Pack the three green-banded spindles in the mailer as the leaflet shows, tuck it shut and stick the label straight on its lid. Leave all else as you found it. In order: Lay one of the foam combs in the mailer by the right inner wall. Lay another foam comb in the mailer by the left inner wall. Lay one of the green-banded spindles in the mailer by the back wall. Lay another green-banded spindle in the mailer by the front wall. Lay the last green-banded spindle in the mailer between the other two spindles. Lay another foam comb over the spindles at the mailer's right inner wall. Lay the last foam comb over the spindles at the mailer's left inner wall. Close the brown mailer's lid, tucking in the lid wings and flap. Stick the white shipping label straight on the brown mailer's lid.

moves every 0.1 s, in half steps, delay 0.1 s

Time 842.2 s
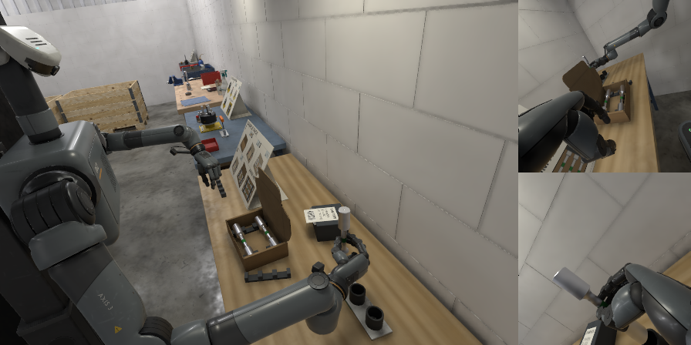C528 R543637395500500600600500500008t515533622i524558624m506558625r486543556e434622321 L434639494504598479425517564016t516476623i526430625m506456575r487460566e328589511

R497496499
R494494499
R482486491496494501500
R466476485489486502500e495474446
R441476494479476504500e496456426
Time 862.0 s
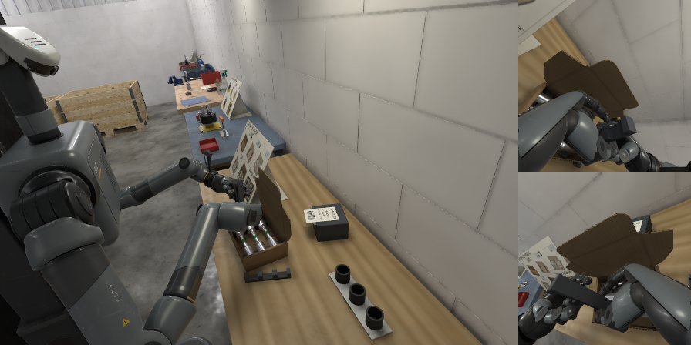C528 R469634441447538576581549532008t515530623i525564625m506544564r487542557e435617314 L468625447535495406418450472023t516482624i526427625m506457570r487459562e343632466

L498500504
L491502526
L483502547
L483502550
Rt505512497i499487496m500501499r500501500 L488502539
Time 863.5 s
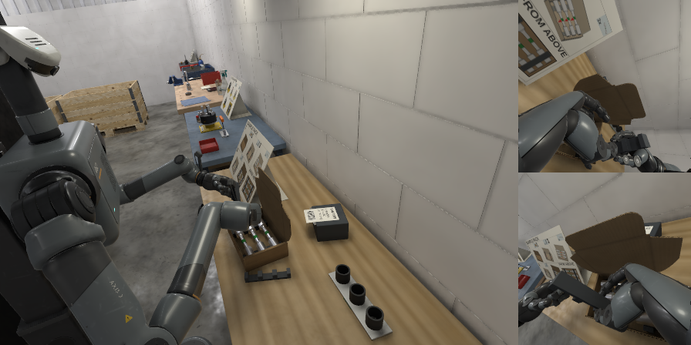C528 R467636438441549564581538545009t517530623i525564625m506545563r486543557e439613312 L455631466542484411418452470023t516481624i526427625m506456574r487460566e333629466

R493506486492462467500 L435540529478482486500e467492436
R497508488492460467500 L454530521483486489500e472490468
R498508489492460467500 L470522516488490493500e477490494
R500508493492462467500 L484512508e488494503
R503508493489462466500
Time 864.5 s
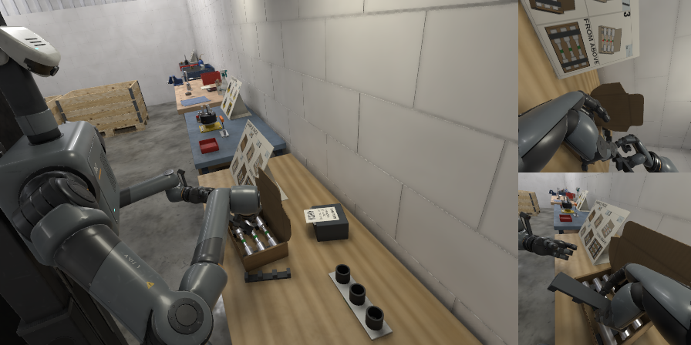C528 R469642431460591512541506591009t517530623i525564625m506545563r486543557e456598314 L441639473551466421417455465023t516481624i526427625m506456574r487460566e322626452

R518508498489462466500
R522508500492462467500
R524510501492462467500
R528512503492462467500
R529512504491462468500
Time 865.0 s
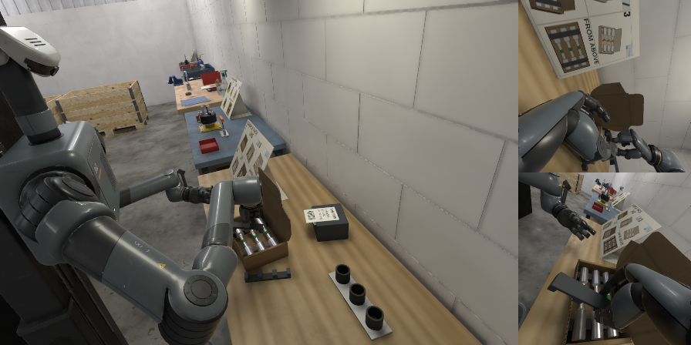C528 R476644431491599495507506600009t517530623i525564625m506545563r486543557e463594320 L441639473551466421417455465023t516481624i526427625m506456574r487460566e322626453

R529518504493468471500
R529524504494476477500
R525530505497486488500
R518530505
R509520503
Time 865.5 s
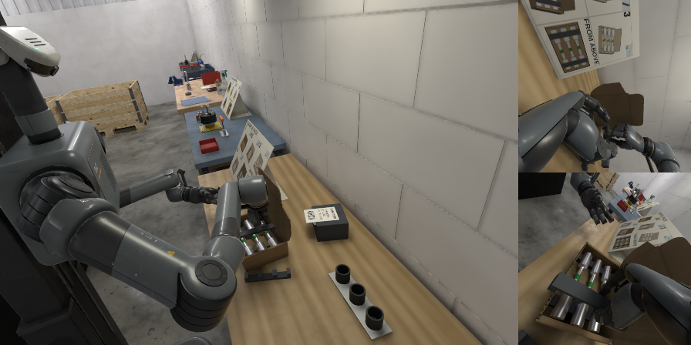C528 R484651432513599490485512598009t517530623i525564625m506545563r486543557e466592326 L441639473551466421417455465023t516481624i526427625m506456574r487460566e322626453

hold
hold
R497500499
hold
hold
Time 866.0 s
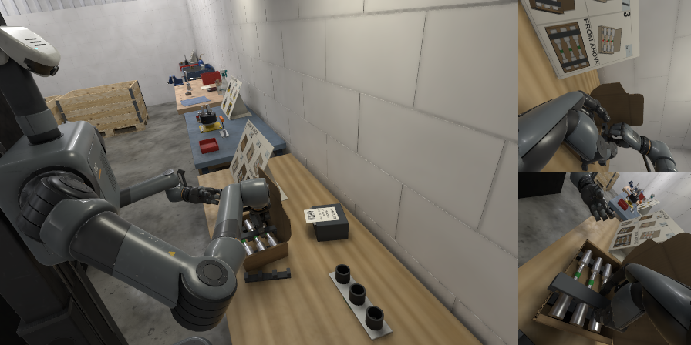C528 R485653432513599490486512598009t517530623i525564625m506545563r486543557e466593327 L441639473551466421417455465023t516481624i526427625m506456574r487460566e322626453

R509518499504502502500
R515538497508504502500
R516542499507502500500
R513536501505500497500
R508530502506500494500
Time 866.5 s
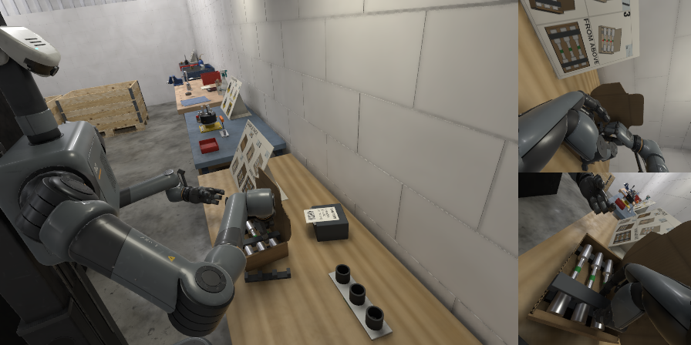C528 R488660432512599494487508599009t517530623i525564625m506545563r486543557e464596326 L442639473551466421417455465023t516481624i526427625m506456574r487460566e322626453

R503528501505500489500
R500528500504502488500
R500524500503502491500
R500514500
hold
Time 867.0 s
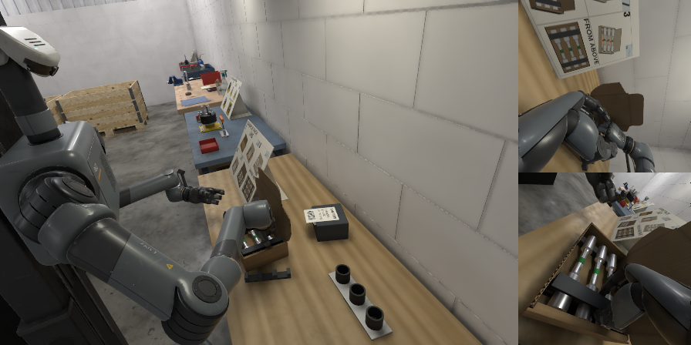C528 R489667433520598497488505599009t517529623i525564625m506545563r486543557e461601326 L441639473551466421417456465023t516481624i526427625m506456574r487460566e322626453

L501500502
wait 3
Rt501506499i499493498
Rt500499500i500499500
Ri500501500
Rt500499500i500502500
Rt500499500i500502500
Rt500497500i500503500
Rt500496500i500503500
Ri500502500
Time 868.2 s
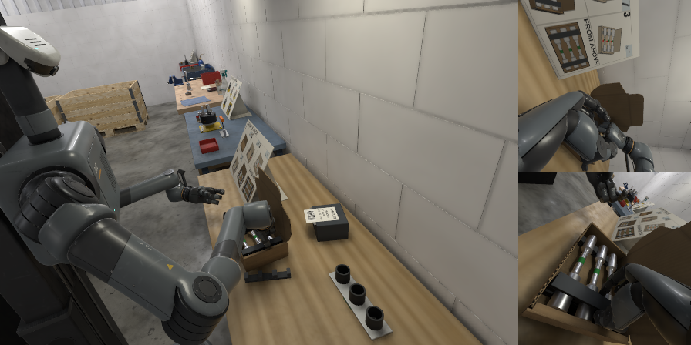C528 R489667433520598497488505599012t516527624i525567625m506545563r486543557e461601326 L442639473551466421417455465023t516481624i526427625m506456574r487460566e322626453

Rt500496500
R501500497t501496500
R499488496t501495500 L501500497
R499466496
R493446490502500499500t500495500
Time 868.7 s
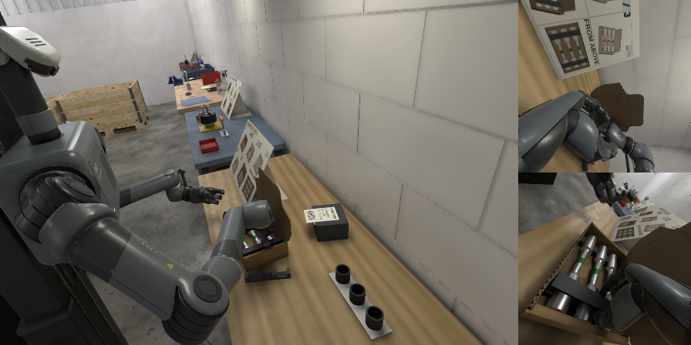C528 R489667433520598497488505599015t517525623i525569625m506545563r486543557e461601326 L442639473551466421417455465023t516481624i526427625m506456574r487460566e322626453

R481434482502504499500t499499500m500499503r500499503
R465444458503510501500t499502500m500498507r500498506
R452468431504516499500m500499508r500498507 L498498501
R464486414506524498500t500502500m500499507r500499506
R498490407509530499500m500500505r500500504
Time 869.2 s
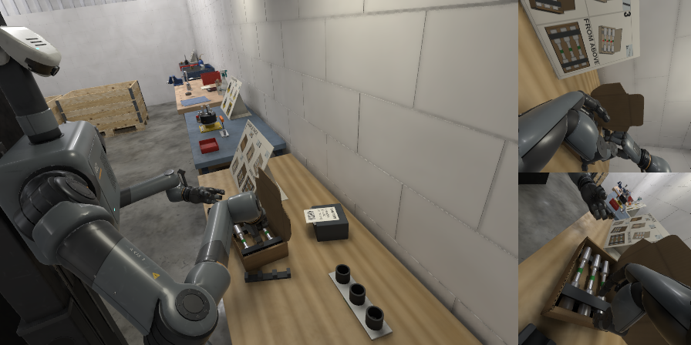C528 R482653423521598498496503600017t517523623i525569625m506543569r487541562e457596312 L442639473551466421417455466023t516481624i526427625m506456574r487460566e322626453

R527502422507528500500
R541520453506520501500m500501502r500500502
R540530481503512501500 L501502502498500501500
R523532494
R507526500
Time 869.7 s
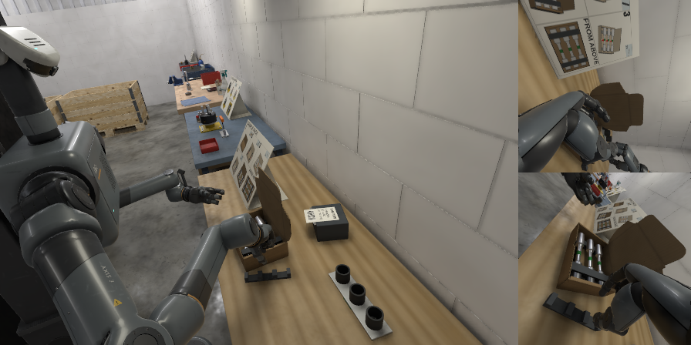C528 R488655407521598500517496599016t517523623i525569625m506544574r487540567e447592299 L442638473551466421417455466023t516481624i526427625m506456574r487460566e322626453

hold
R501502497
hold
R500500500
hold
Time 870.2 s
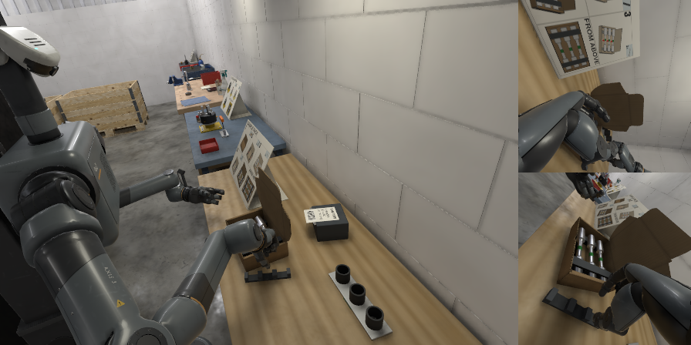C528 R489659406521598500517496598016t517523623i525569625m506544575r487540567e447594300 L441639473551465422418455466023t516481624i526427625m506456574r487460566e322626453

hold
R509524499t500496500i500505500
R515550497500502500500e501518512
R516556499
R513552498i500501500
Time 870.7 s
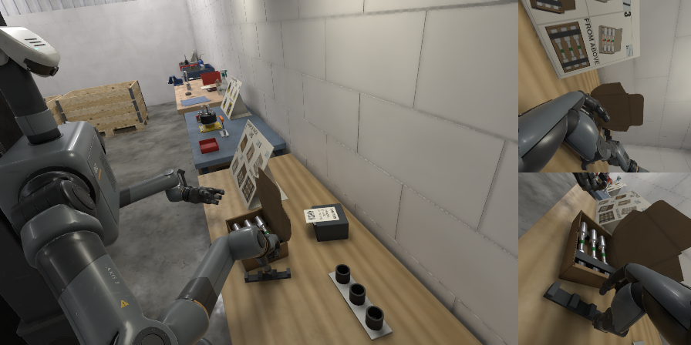C528 R491666406521598500518496598022t517520623i526573625m506544575r487540567e447596301 L441639473551465422418455466023t516481624i526427625m506456574r487460566e322626453

R509544499
R506534498
R504518499502500499500
R502506499
hold
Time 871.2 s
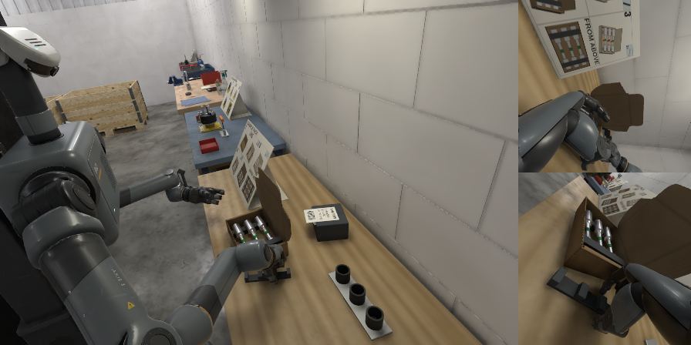C528 R493675406521598500518496598022t517520623i526573625m506544575r487540567e446600304 L441639473551465421418455466023t516481624i526427625m506456574r487460566e322626453

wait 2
Rt500503500i500497500
Rt500505500i499495500
hold
Rt500504500i499495500
Rt500504500i499495500
Ri499495500
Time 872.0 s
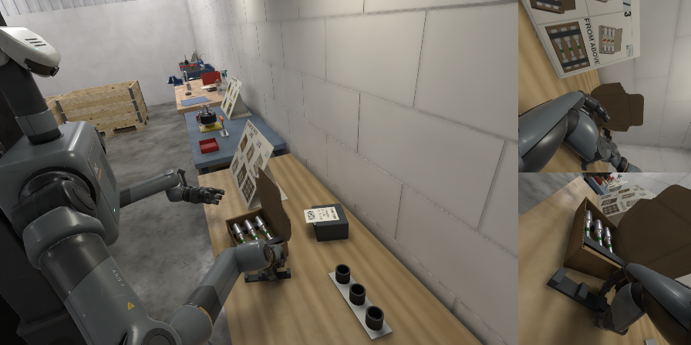C528 R493675406521598500518496598015t517524623i525568625m506544575r487540567e446601304 L441639473551465421418455466023t516481624i526427625m506456574r487460566e322626453

Rt500504500i499495500
Rt500504500
Rt501503499i500496498r500500499
Rt501508498i499491497m500500497r500500497
Rt502512496i499487495
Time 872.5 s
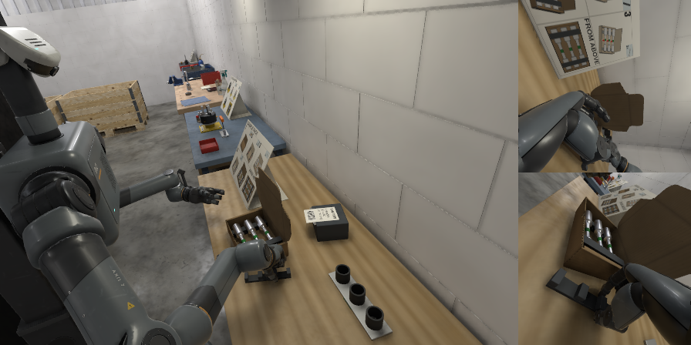C528 R493674406521598500518496598010t516527624i525563625m506544575r487540567e446601304 L441639473551465421418455466023t516481624i526427625m506456574r487460566e322626453

Ri499488496m500500497r500500497
Rt502512497i499488496m500500497r500500497
Rm500500497r500500497
Rm500500497r500500497
R500494500m500500497r500500497 L505498497
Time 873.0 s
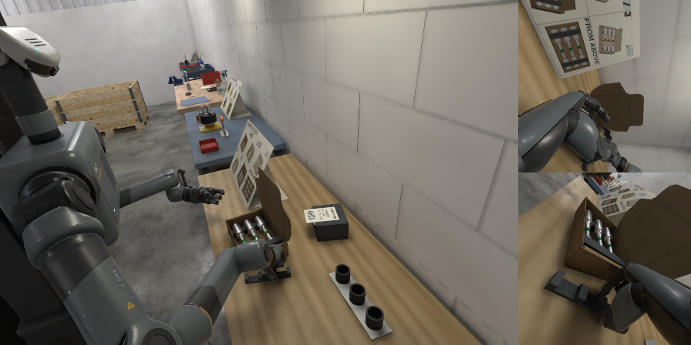C528 R493674406521598500518496598009t516528623i525562624m506544570r487540562e446601304 L441639473551465422418455466023t516481624i526427625m506456574r487460566e322626453

R494470499501502502500 L527488479
R487444492501504504500m500500497r500501497 L550478459
R477442470502516518500 L561472444
R467450455506528530500m500500497 L561470440
R463458462506532534500m500501498r500501499 L546474450
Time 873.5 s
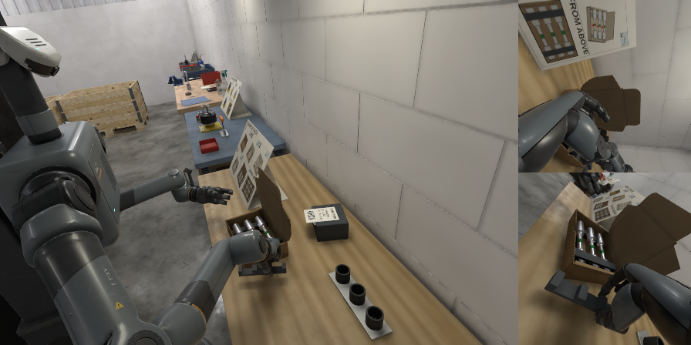C528 R489664402512599501527496596009t516528623i525562624m506544565r487541557e445595299 L453634464551465421417455466023t516481624i526427625m506456574r487460566e326628453

R466462482506532537500 L526484463
R473462506506534537500 L511492483
R476464526506534537500 L503498498
R478464543507534536500
R482464553507534536500
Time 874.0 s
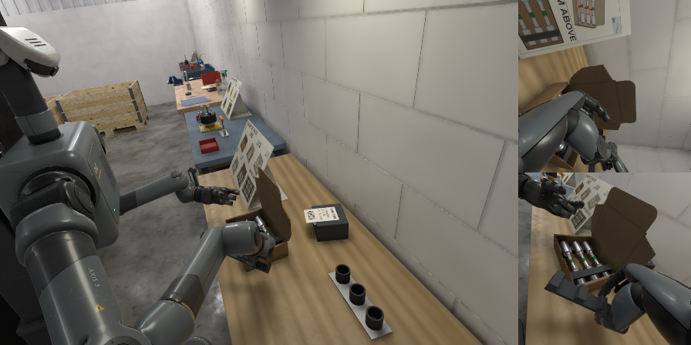C528 R480653402479597509556505583009t516528623i525562624m506545564r487542557e443588294 L458630457551465422417455466023t516481624i526427625m506456574r487460566e329629452

R485464563507534536500
R485466570507534536500
R485466575507534536500
R485466575507534536500
R482466570506532534500
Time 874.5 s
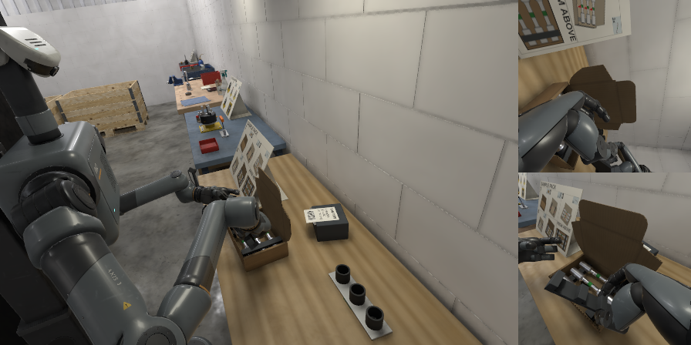C528 R474643421452584527575524561009t516528623i525562624m506545564r487542557e448599305 L458631457551465422418455466023t516481624i526427625m506456574r487460566e328629452

R482466563506532534500
R485470549506530530500
R486476536506524523500
R488484525504516517500
R492490517503510512500t504512497r500501500
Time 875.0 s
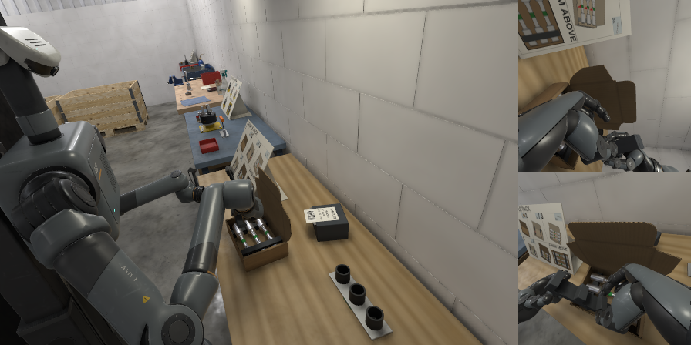C528 R469634436440566545580543542009t516528623i525562624m506545564r486542557e450608316 L458631457551465422418455466023t516481624i526427625m506456574r487460566e328629452

R497494509502506506500
hold
hold
hold
L503492479503496498500e491494501
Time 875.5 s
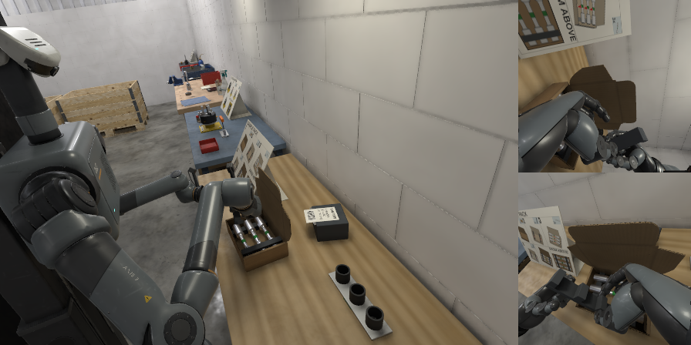C528 R468633438439563548579546539009t517528623i525562624m506545564r486543557e450609318 L458631457551465422418455466023t516481624i526427625m506456574r487460566e328629452

L508486461504492495500e483492504
L513482458504492495500e492496498
L516484463
L516486470
L513490479
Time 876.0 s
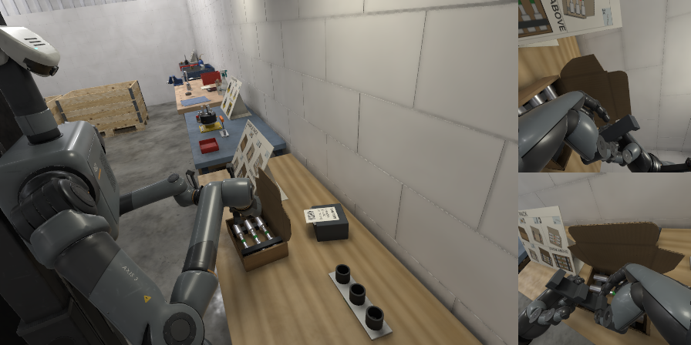C528 R468633438439564548579546540009t517528623i525562624m506545564r486543557e450609318 L461627449554466423418458461023t516481624i526427625m506456574r487460566e327629452

R500500500 L508494490
L502498496
hold
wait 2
Lt500495500i499507500
hold
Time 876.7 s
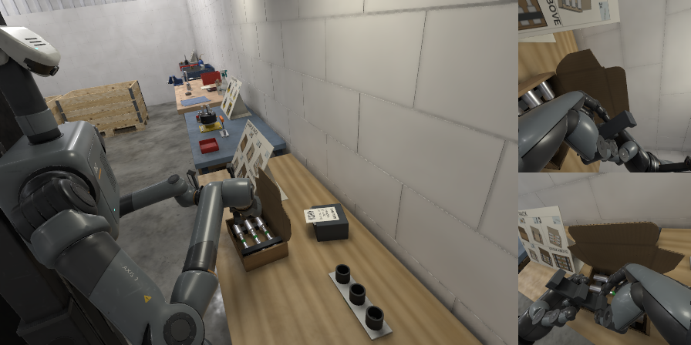C528 R468633438439564548579546540009t517528623i525562624m506545564r486543557e450609318 L463626446554466423418458461023t516481624i526427625m506456574r487460566e328629451

Lt500495500i499507500
Lt500495500i499507500
Lt500496500i499507500
Lt500495500i500502499
Lt501499500i500505499
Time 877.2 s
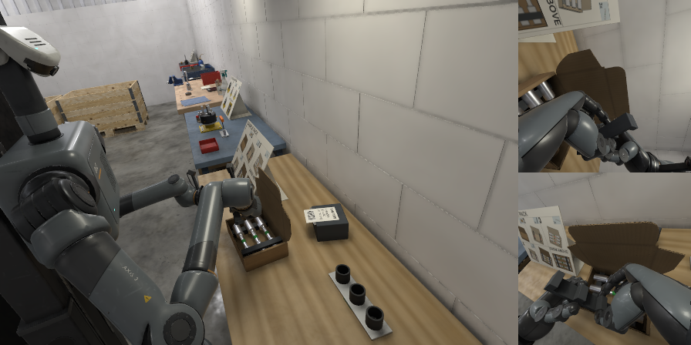C528 R468633438439564548579546540009t516528623i525562624m506545564r486543557e450609318 L463626446554466423418458461011t516474624i525436626m506456574r487460566e328629451

Lt501495498i499509497
Lt501491497i499515496m500500497r500500497
Lt501487496i498516494
Li499515495m500500497r500500497
Lt502487497m500500497r500500497
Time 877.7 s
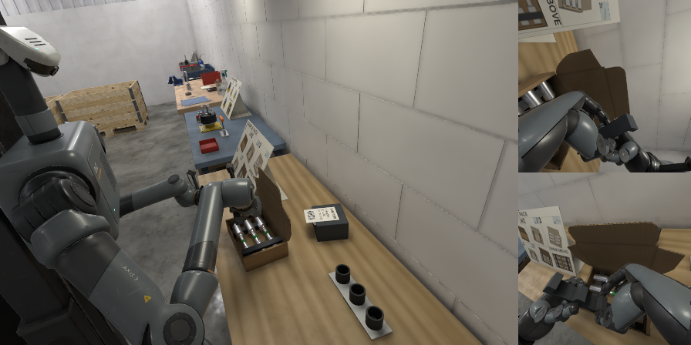C528 R468633438439564548579546540009t516528623i525562624m506545564r486543557e450609318 L463626446554466423418458461009t516473623i525439625m506456572r487460564e328629451

Lm500500497r500500497
Lm500500497r500500497
hold
Rt502506499i500494499 Lm500500497r500499497
Rt501500500i500499500
Rt500499500i500501500
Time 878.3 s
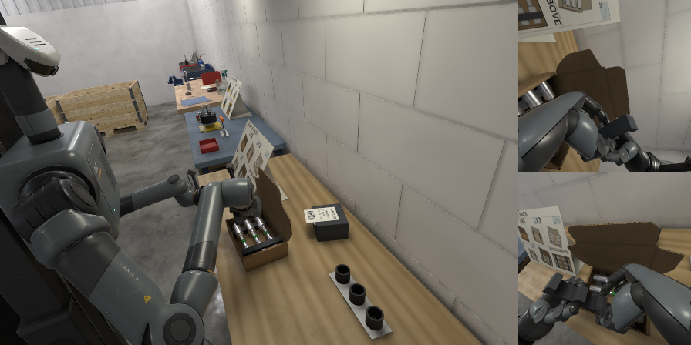C528 R468633438439564548580546540010t516527623i525562625m506545564r486543557e450609318 L463626446554466423418458461009t515473623i525439625m506456567r487459559e328629451

Rt500499500i500502500 Lt503486497m500500497r500499499
Rt500499500i500502500
Rt500498500i500503500
Rt501493500i501508500m500499504r500498504 Lt503487497m500499499r500499499
Rt501494500m500500506r500498506
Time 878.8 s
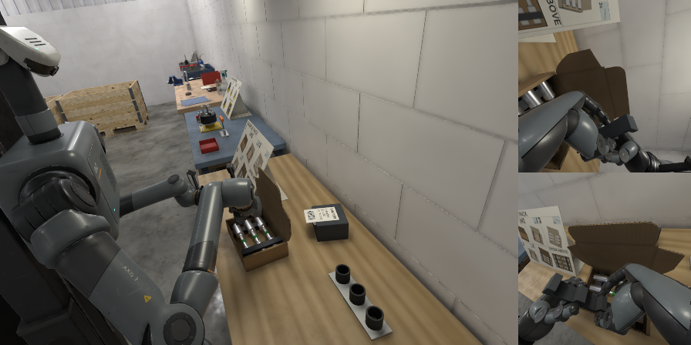C528 R468633438439564548579546540014t515525623i525566625m506545564r486543557e450609318 L463626446554466423418458461009t515473623i525439625m506456563r487458557e328629451

Rt501496500m500500506r500498507
Ri500502500m500500506r500499505
Ri500501500m500499505r500499504
Rm500499504
R509490492
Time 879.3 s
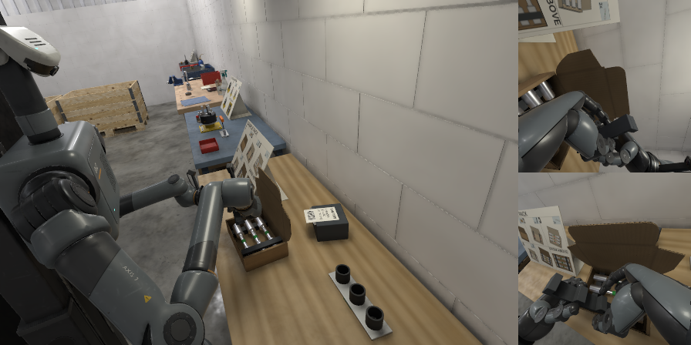C528 R468633438439564548579546540022t517520623i526573625m506544573r487540565e450609318 L463626446554466423418458461009t515473623i525439625m506455563r486457556e328629451

R524474479r500500501
R531466474m500500501
R528470477
R519480485
R508492494
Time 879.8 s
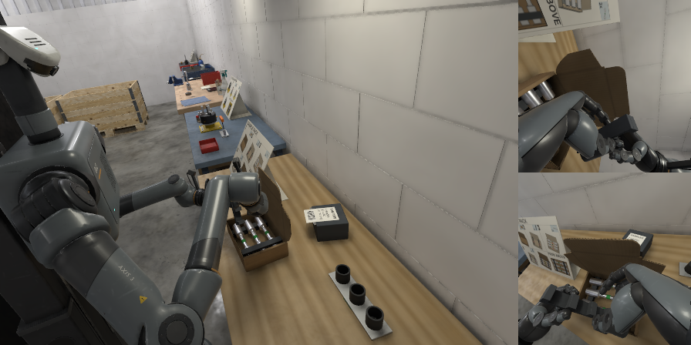C528 R474627432439563548580546540022t517519623i526573625m506544575r487540567e451605315 L463626446554466423418458461009t515473623i525439625m506455563r486457556e328629451

hold
hold
R519486485499498496500t500505500i499495500e507482488 L499502503511506495500t502493499i499507498
R541472468499496488500t500511500i499489500 L500506507521512491500t499500500i500501500
R556472455499494474500t500511500i499488500 L502508511528518488500t500501500i500499500
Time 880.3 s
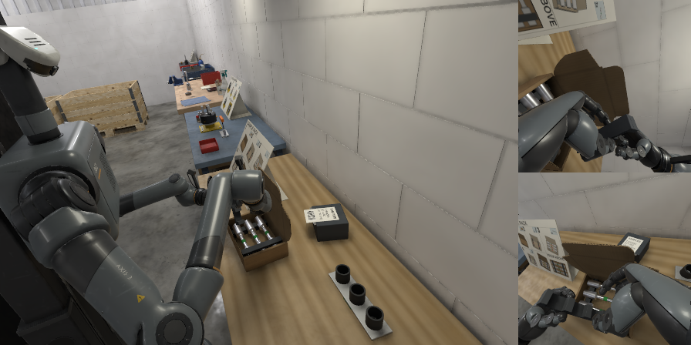C528 R478624430441565547580544540019t517522623i526570625m506544575r487540567e452603314 L462626446551469420416463461010t515473623i525438625m506455563r486457556e329629453

R564478448500490461500t501501500i500498500 L502508511536524486500t500501500i500498500
R565482447499486455500t501505499i500494498m500500498r500500499 L501508512539526483500t501502500i500498500
R564482448497486456500t500502500i500498500m500501500r500501500 L499506510539526483500t500503500i500498500
R555484453499490462500m500500501r500501500 L501506509538526484500
R545488460500492468500t500502501m500500501r500500501 L501508509538526484500t501500500i500497500m500501504r500501504
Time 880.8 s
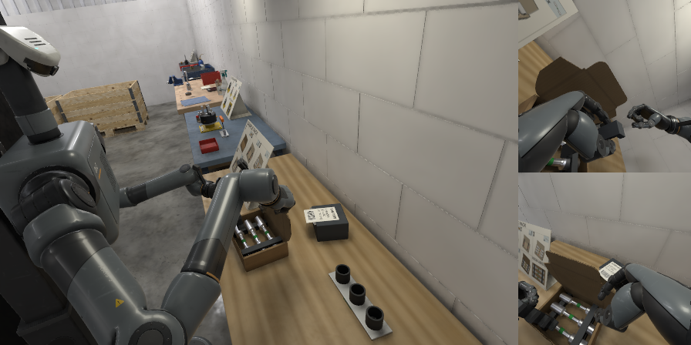C528 R496619416464583542586513549005t517531623i525560625m506544574r487540566e451594304 L462630448528495404405487473015t515477624i525435626m506455563r486457556e336630467

R532492472499494477500t500503500i500496499m500500499r500499500 L501508509539526483500t501498500i500497499m500502507r500501505
R520494484500496486500t500501500i500499500m500500499 L501506509540526485500i500498499m500501508r500501505
R512498492500498493500i500501500 L500506507539526486500t501498500m500500506r500501505
Rm500500501 L499506506538526484500m500499505r500501505
Ri500501500 L499508506539526483500r500501504
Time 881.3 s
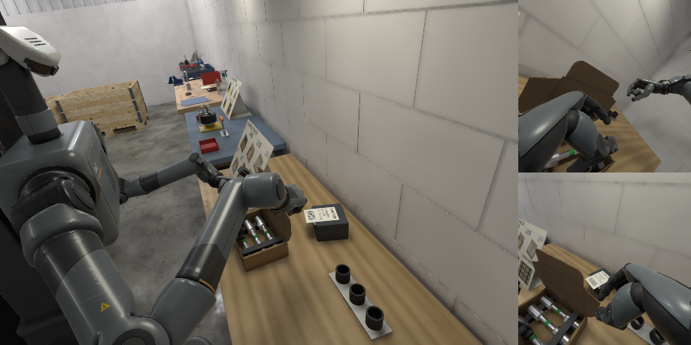C528 R503617410476588540585499553003t517532623i525560625m506544574r487540566e448591300 L461633451506529404400507496014t516475624i525433625m506457572r487459563e345627480

L501506504539526483500m500500502
L501506504539526483500m500500501
L499508506540526485500
L498506504540526485500
L498506501538526484500
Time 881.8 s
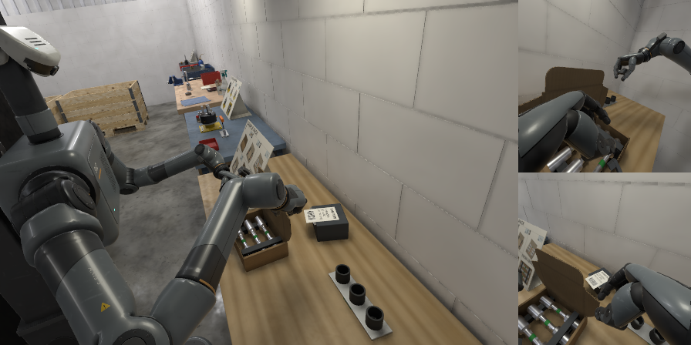C528 R503617410476588540585499553003t517532623i525560625m506544575r487540566e449591300 L460636453491563423405518526014t517475624i525432625m506456575r487460566e353623490

L498508501538526484500
L497508502539526483500
L497508502539526483500
L497508502539524483500
L496508501539526483500
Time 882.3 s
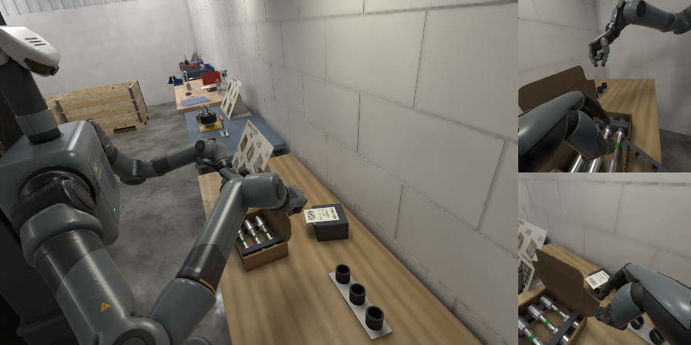C528 R503617410476588540585499553003t517532623i525560625m506544575r487540566e448591300 L460640454487588455418516555014t517475624i525432625m506456575r487460566e359618498

L496510501538526484500
L496510501538524484500
L496512501540526485500
L494512502540526485500
L496512501536524486500
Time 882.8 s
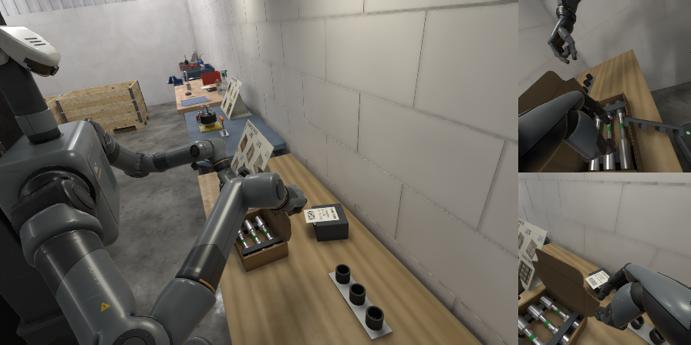C528 R503617410476588540585499553003t517532623i525560625m506544575r487540566e449591300 L459643456495600494436501577014t517475624i525432625m506456575r487460566e363613503

L499520503530520487500
L505526504524516489500
L511530505513508494500
L512530504
L508520502
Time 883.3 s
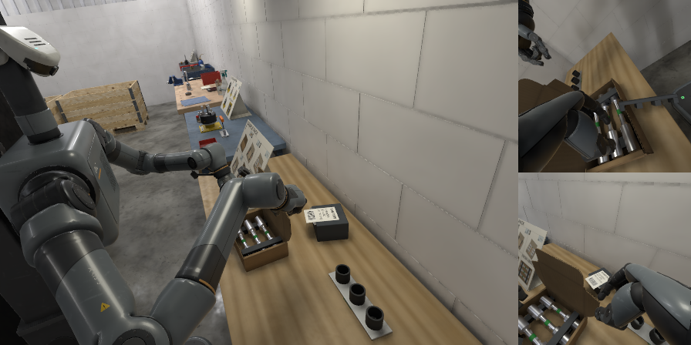C528 R503617410476588540585499553003t517532623i525560625m506544575r487540566e449591300 L460650458504599516447489584014t517475624i525432625m506456575r487460566e365611504

L503506501500500500500
hold
hold
hold
L475492481511500495500t500504500i500497500
L451484459523502492500t500506500i500494500e477510494
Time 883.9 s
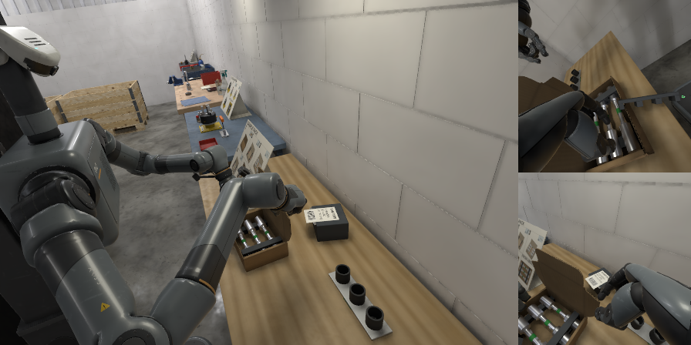C528 R503617410476588540585499553003t517532623i525560625m506544575r487540566e449591300 L460651458505598517447488584014t517475624i525432625m506456575r487460566e366612504

L437484439534502487500
L437488427543502481500
L448500429545500482500
L465514437545500482500
L480528446547502480500
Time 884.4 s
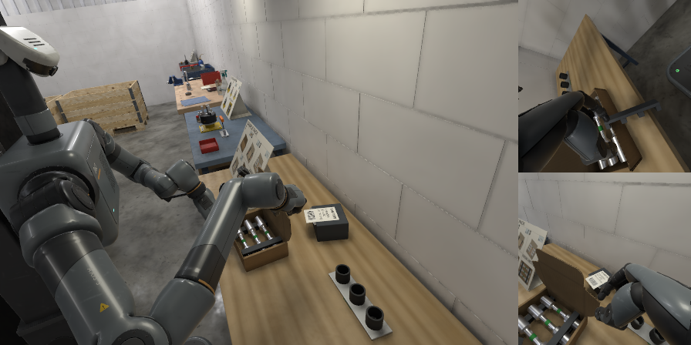C528 R503617410476588540585499553003t517532623i525560625m506544575r487540566e449591300 L446649441518584551444466576022t517480624i526427625m506456575r487460566e364617499

L488536450547502480500
L494542451546502479500
L498544453544502480500
L497544456545502482500
L495542457544502483500
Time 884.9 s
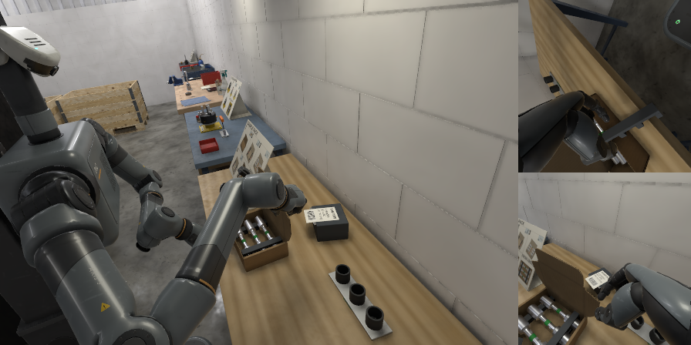C528 R503617410476588540585499553003t517532623i525560625m506544575r487540566e449591300 L444658429532549581437447557022t517480624i526427625m506456575r487460566e376624485

L493534461538502484500
L494526473532502486500
L500518500518500491500
L507510522505500497500
L506506520
